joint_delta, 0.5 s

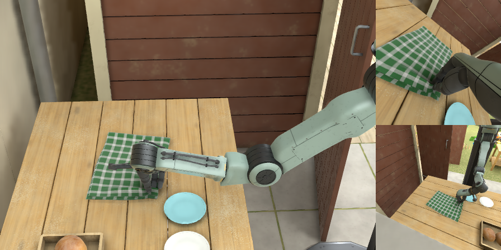R joints -3 45 61 -38 -110 89, 733 -92 27, 0 1 -100, -15 -99 -1, 0, tips 19 45 150, 28 61 150, 5 62 151, -16 59 146. Torso joints 480. Camera 654 1113 1225, -3 -78 -62, -100 4 0

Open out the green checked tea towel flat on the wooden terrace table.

R520533520487470448500t502514496i499494498m500497498r500500500
